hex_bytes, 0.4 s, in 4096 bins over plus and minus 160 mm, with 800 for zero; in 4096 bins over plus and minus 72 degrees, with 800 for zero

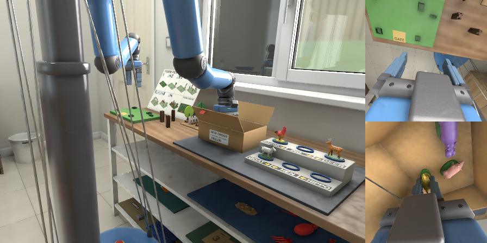R 191 321 998, 5 99 -13, 92 0 39, 22. L -259 162 1337, 0 100 0, 64 0 -77, 94. Base. Camera 372, 1 26 96, 100 -3 0

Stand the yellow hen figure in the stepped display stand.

5BA84A5117F68017C7CA7800800800800800800000800800800
